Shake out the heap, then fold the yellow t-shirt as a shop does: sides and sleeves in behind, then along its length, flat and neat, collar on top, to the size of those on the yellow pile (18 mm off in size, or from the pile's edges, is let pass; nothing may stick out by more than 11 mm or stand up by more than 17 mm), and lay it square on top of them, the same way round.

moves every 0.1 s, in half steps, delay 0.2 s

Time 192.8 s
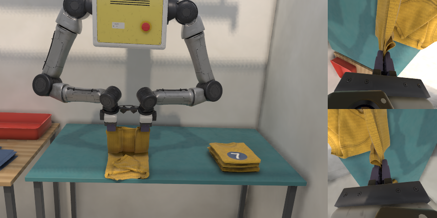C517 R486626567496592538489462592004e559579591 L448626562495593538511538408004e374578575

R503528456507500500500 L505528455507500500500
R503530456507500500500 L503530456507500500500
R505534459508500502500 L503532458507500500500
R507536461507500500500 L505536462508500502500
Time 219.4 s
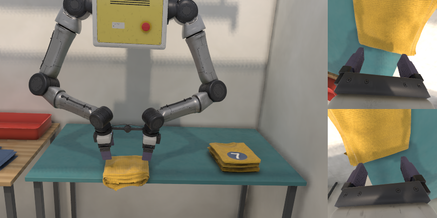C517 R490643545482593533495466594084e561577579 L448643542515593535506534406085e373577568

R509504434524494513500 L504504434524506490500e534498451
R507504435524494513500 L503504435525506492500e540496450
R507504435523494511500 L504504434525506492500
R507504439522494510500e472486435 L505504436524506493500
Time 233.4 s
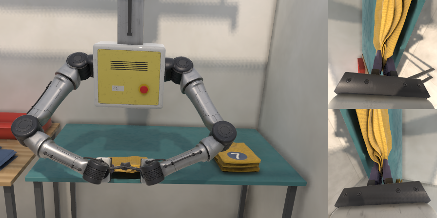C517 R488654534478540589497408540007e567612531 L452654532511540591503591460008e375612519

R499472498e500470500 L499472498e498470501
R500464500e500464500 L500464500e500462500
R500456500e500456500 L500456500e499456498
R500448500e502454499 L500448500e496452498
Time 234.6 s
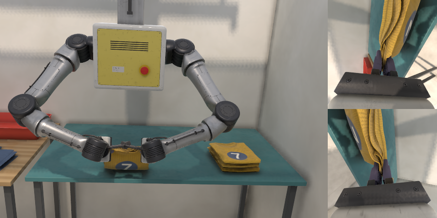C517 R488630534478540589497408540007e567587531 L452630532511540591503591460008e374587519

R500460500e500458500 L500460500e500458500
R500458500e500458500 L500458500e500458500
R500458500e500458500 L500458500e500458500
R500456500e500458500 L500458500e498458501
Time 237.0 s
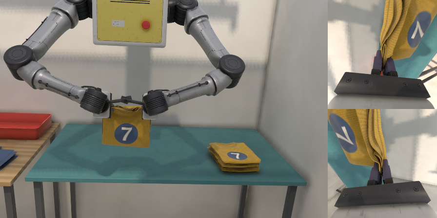C517 R488588534478540589497408540007e567545531 L452588532511540591503591460008e374545519

hold
hold
hold
hold
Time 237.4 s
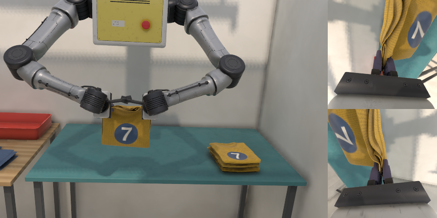C517 R488588534478540589497408540007e567545531 L452588531511540591503591460008e374545519

hold
hold
R500506512486500499500 L500506512486500499500
R499514522474500500500 L500514523473500498500
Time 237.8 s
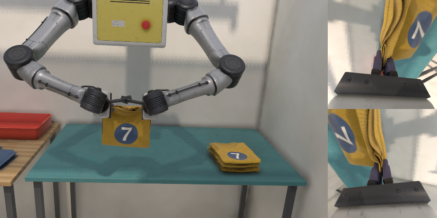C517 R488588534478540589497408540007e567545531 L452588531511540591503591460008e374545519

R499516529468500498500 L497518530467500497500
R498516527468500498500 L497516530468502498500
R500516526467500499500 L498516527468502498500
R501516528468500498500 L500516526468500498500
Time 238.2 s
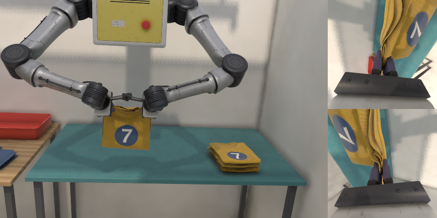C517 R488590538478555581497417556007e571543533 L452590536512556582504582444008e369543521

R500516526468500498500 L498516527468500498500
R498516527468500498500 L498516527468500498500
R498514527468500498500 L498516527468500498500
R500514526468500498500 L499516524468500498500
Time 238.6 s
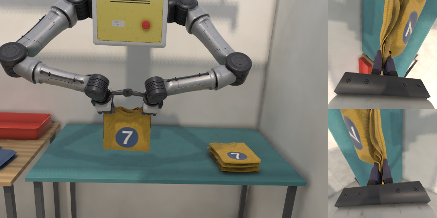C517 R488594544479573566496432574007e575543535 L451594542514573567504567426008e366542522

R499518522468500498500 L499518522468500498500
R499522517468500498500 L500522519468500498500
R499524517468500498500 L499524517468500498500
R499524517468500498500e502518522 L498524515468500498500e494518520
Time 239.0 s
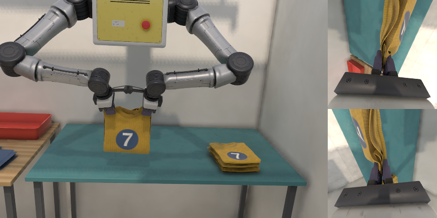C517 R487598550480587545495454588007e577543537 L451599548515587546505546411008e364543524

R500524516468500498500 L499524517468500498500
R500524516468500498500 L499524517468500498500
R499524514468500498500 L499522514468500498500
R498522515468500498500 L499522514468500498500
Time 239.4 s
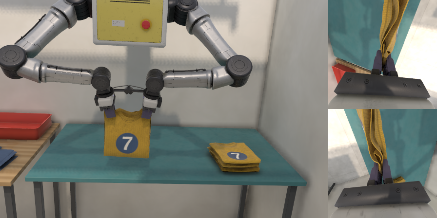C517 R487603553481595527495472596007e577547542 L451603551516595528506528404008e363547528

R499522517468500498500 L499522517468500498500
R499520514468500498500 L499520514470500497500
R498512508480500498500 L500512507480500498500
R499504503493500500500
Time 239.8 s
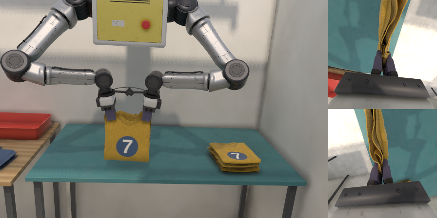C517 R487608556482598505494494600007e576552546 L451608554517598506506506400008e364552533

R501500497
hold
hold
L500500500
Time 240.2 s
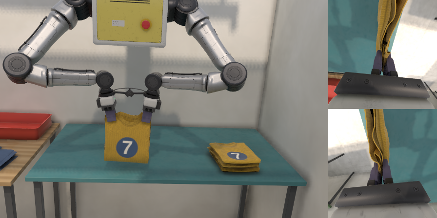C517 R487609557482598499494500600007e576553547 L451609555518598501506500400008e364553534

hold
hold
hold
hold
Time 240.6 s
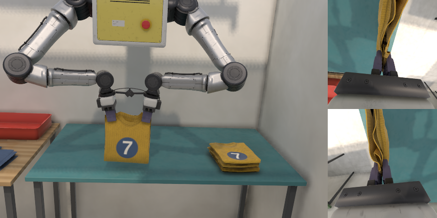C517 R487609557482598499494500600007e576553547 L451609555518598501506500400008e364553534

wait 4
R501500502 B500500498
R501500502498498501500 L502498499 B500500496
R501500502 L502498499500498500500 B500500495
R501500502500496500500 L503500498 B500500493
R504500502 L503500498498496501500 B500500491
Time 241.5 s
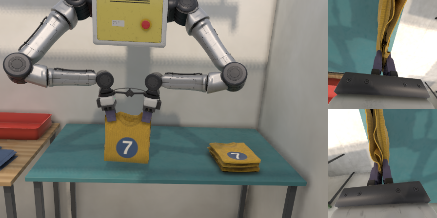C517 R487609557482598498494501600007e576553547 L451609555518598501506500400008e364553535

R505500504500496500500 L503500498497496499500 B500500490
R505500504499496498500 L505500497499494498500 B500500489
R503500505499494498500 L503500498500494500500 B500500487
R505498504500494500500 L505500497500494500500 B500500485
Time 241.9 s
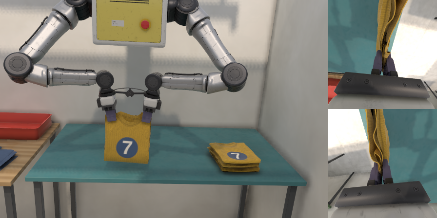C517 R487609557483598499494500600007e575553545 L451609555518598501506500400008e363553537

R507498503500494500500 L505500497500494500500 B500500484
R507500503498494501500 L507500496500494500500 B500500483
R505500504498492501500 L507500496498492501500 B500500482
R507500507500492500500 L507500496498492501500 B500500480
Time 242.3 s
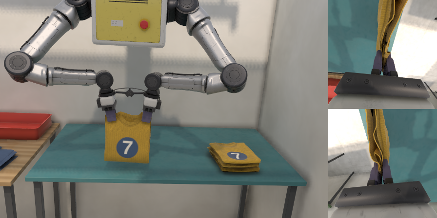C517 R487609557482598498494501600007e575553541 L451609555518598501506500400008e363552540

R507500507500492500500 L509500495500492500500 B500500479
R506500506500492500500 L507500493500492500500 B500500478
R508500505500492500500 L509500495500492500500 B500500478
R509500506500490500500 L510498496499490498500 B500500477
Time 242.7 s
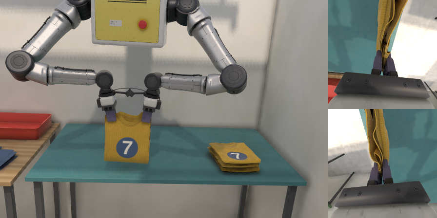C517 R487609557482598499495500600007e574554537 L451609555517599501506500400008e362552544

R509500506500490500500 L509498495499490498500 B500500477
R507500507499490498500 L509500495500490500500 B500500476
R507500507499490498500 L509500495498490501500 B500500475
R507500507498490501500 L509500495498490501500 B500500475
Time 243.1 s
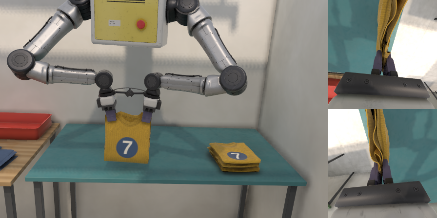C517 R487609557483599499494500600007e572554532 L451609555518598501506500400008e362551549

R509500506498490501500 L509500495500490500500 B500500475
R509500506500490500500 L510500494500490500500 B500500475
R509500506500490500500 L509500495500490500500 B500500475
R509500506500490500500 L509500495500490500500 B500500475
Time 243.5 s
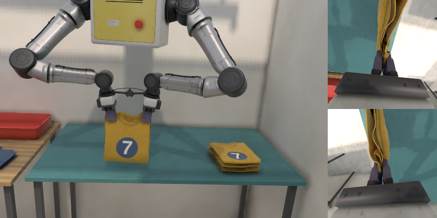C517 R487609557482598498494501600007e570555527 L451609555517598501506500400008e362551553

R510500508500490500500 L509500495499490498500 B500500475
R509498506500490500500 L510500494499492498500 B500500475
R507500507500492500500 L509500495500492500500 B500500476
R507500507500492500500 L509498495498490501500 B500500477
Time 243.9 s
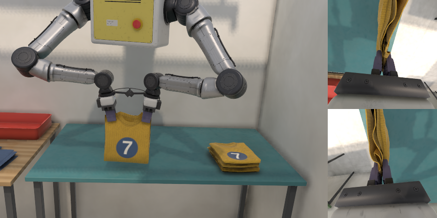C517 R487609557482598499494500600007e568556521 L451609555518598501505500400008e362550559

R507500507500492500500 L509498495498490501500 B500500478
R508500505500490500500 L509500495500492500500 B500500478
R508500505499492498500 L507500496500492500500 B500500479
R508500505497492499500 L507500496500492500500 B500500480
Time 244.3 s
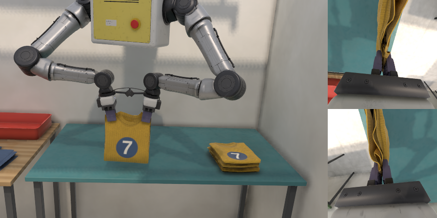C517 R487609557482598499494500600007e566556517 L451609555517598501506500400008e362549563

R506500506498492501500 L507500496500492500500 B500500481
R506500506500494500500 L507500496500494500500 B500500482
R505500504500494500500 L505500497499494498500 B500500484
R505500504500494500500 L505500497497494499500 B500500486
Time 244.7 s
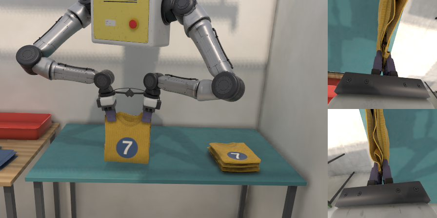C517 R487609557482598499495501600007e563557513 L451609555518598501505500400008e363549567

R505500504500494500500 L505500497498494501500 B500500487
R504498502500496500500 L505498497500496500500 B500500488
R502498503500496500500 L502498496500496500500 B500500489
R502500503 L503500498 B500500491
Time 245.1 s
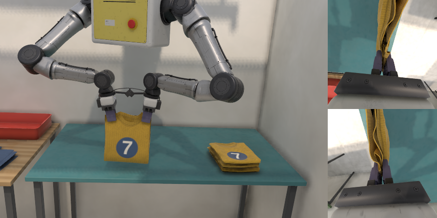C517 R487609557482598499495500600007e561557510 L451609555518598500505500400008e363548569

R503500501500498500500 L503500498500498500500 B500500493
R503500501498498501500 L502500499500498500500 B500500494
R500500500498498501500 B500500496
hold
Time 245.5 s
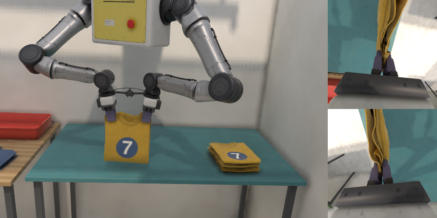C517 R487609557482598499495500600007e560557509 L450609555517598501505500400008e364548571

hold
L502500499
hold
hold
hold
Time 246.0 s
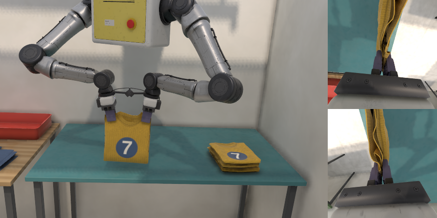C517 R487609557482598499495501600007e560557509 L451609555517598501505500400008e364548571

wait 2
R500498500 L500498500
R500488500e500488500 L500488500e500488500
R500472500e500470500 L500472500e500470500
R500458500e500458500 L499458498e500458500
R500454500e500456500 L500454500e500456500
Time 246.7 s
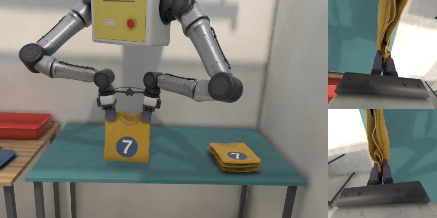C517 R487604557482598499495501600007e560554508 L451605555517598501505500400008e364545571

R500456500e500456500 L500456500e500458500
R500468500e500464500 L500468500e501466502
hold
R500498500
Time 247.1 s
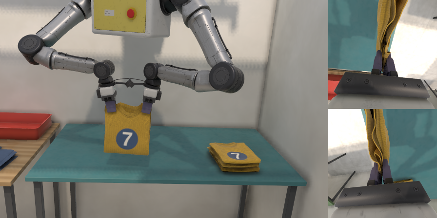C517 R487597557482598498495501600007e560545508 L450597555517598501505500400008e364537571

hold
hold
hold
hold
hold
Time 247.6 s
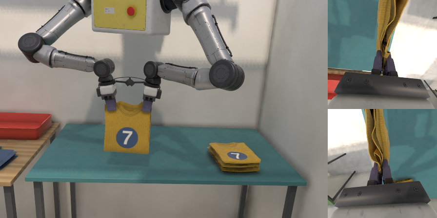C517 R487597557482598499495501600007e560545508 L451597555517598501505500400008e364536571

hold
Le500506507
Le503520524
Le506534541
Le508538547
Le510538548
R509500504497498499500 L510500501497498499500e517536539
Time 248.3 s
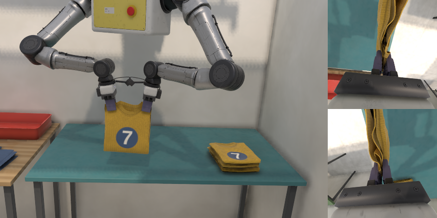C517 R487597557482598499495501600007e560545508 L451597555517598501505500400008e365542578

R532502513494496499500 L535502507492496498500e529532517
R553504521489492497500 L556502510489492497500e541528498
R564504524486490497500 L565502514487490498500
R562502525487490498500 L564502512487490498500
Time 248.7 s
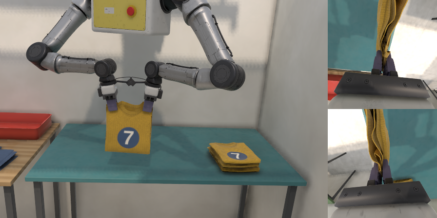C517 R491597559483598496493503600007e564545511 L455597556518598498507497400008e370549582

R561502523489492497500 L564504512488492496500
R561504523488492496500 L564504512488492496500
R560504525488490496500 L562504514486490497500
R561504526488490496500 L562502514487490498500
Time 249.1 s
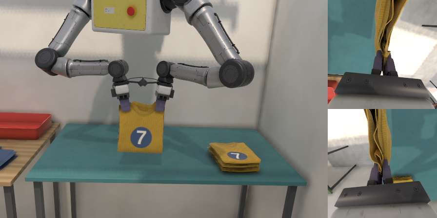C517 R506598564486598485486513598007e573543518 L470598559521597490514487402008e381554580

R561502523488490496500 L562502514489492497500
R561502523487492498500 L565502514488492496500
R562504525487492498500 L565502514488490496500
R562504525488490496500 L565502514486490497500
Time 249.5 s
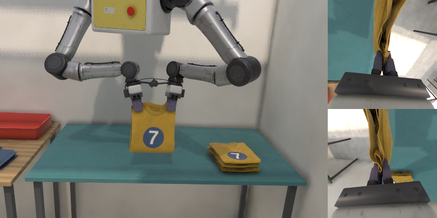C517 R517598569489597477480521596007e581541524 L482599561523596484519479404008e391558578

R561502526488490496500 L561502512487490498500
R560502525488490496500 L562502514489490497500
R561504523489492497500 L564502512488492496500
R561504523489492497500 L565502514488492496500
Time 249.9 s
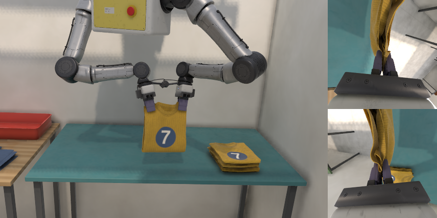C517 R530599574493594468474530592007e587539530 L495599564526594478526471408008e403560577

R562502525488490496500 L563502515488490496500e555512509
R562502525488490496500 L562502514487490498500e555514520
R561502526488490496500 L562502514487490498500e555512518
R562502525486490497500 L565502514488490496500e554508519
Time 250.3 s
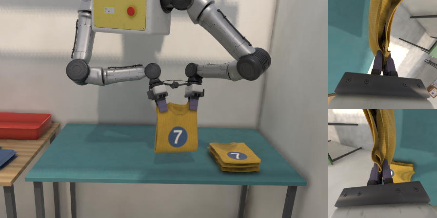C517 R544600580498591459468539587007e591536535 L510600567531591471532461413008e415563579

R560502525487492498500 L564502512488490496500e554514538
R551502523492492498500 L552502513489492497500e545516547
R529502513494496499500 L529500508e525510529
R507500500497498499500
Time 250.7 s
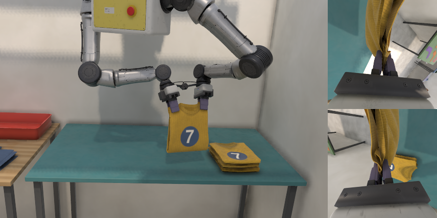C517 R556600585502588452464546582007e594535540 L522600570534588466536455418008e426566586

L498500497
hold
hold
hold
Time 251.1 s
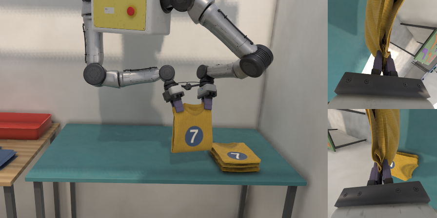C517 R558600586503587451463547580007e594535540 L525600571535587465536453420008e427566587

hold
hold
hold
hold
